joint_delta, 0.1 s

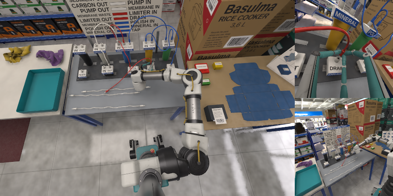R joints 106 19 -116 91 -150 89 24, 792 -151 868, 81 -46 -36, -49 -87 0, 4, tips 0 -15 198, 4 3 196, -4 3 197. Torso joints 242. Base. Camera 157 -14 1739, 35 -6 -93, -16 -99 0

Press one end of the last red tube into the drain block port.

R495493488491498494510543t500542479i482470485m523469480 B500500500
